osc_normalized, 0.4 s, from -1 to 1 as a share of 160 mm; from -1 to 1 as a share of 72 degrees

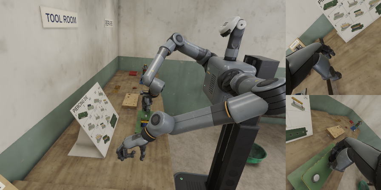R 494 4 141, 2 0 -100, 36 -93 1, 29, tips 16 24 124, 26 69 124, 6 70 125, -13 40 67. L 519 420 113, 0 0 -100, -100 -4 0, 65, tips 17 -6 123, 27 -87 125, 6 -87 125, -13 -40 66. Base. Camera 451 976 633, 7 -92 -38, -99 -10 6

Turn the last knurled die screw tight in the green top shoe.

[0.001, -0.004, -0.003, 0.000, 0.000, -0.016, 0.58, -0.001, 0.041, 0.002, 0.003, -0.014, 0.006, 0.000, -0.036, 0.000, 0.000, 0.000, 0.000, 0.000, 0.000, 0.000, 0.000, 0.000, 0.000, -0.35, 0.000, 0.000, 0.000, 0.000, 0.000, 0.000, 0.000, 0.000, 0.000, 0.000, 0.000, 0.000, 0.000, 0.000, 0.000]
